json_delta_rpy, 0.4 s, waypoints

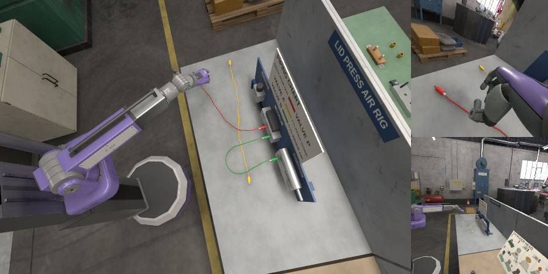R 756 247 70, 5 30 -95, 98 15 10, 10, tips 17 27 104, 18 69 105, 6 36 87, -9 31 79, -18 32 70. Base. Camera 628 -396 980, 0 34 -94, 88 -44 -16

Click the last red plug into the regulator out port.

{"arm": {"position": {"x": -12.0, "y": 74.1, "z": -28.5}, "rotation": {"roll": 12.4, "pitch": 7.9, "yaw": -10.5}, "thumb": {"thumb_x": -0.1, "thumb_y": -0.1, "thumb_z": 0.0}, "index": {"index_x": -0.1, "index_y": 0.0, "index_z": -0.5}, "middle": {"middle_x": -0.2, "middle_y": 0.4, "middle_z": -0.4}, "ring": {"ring_x": 0.4, "ring_y": 0.2, "ring_z": -0.5}, "little": {"little_x": 0.6, "little_y": 0.2, "little_z": 0.0}}}
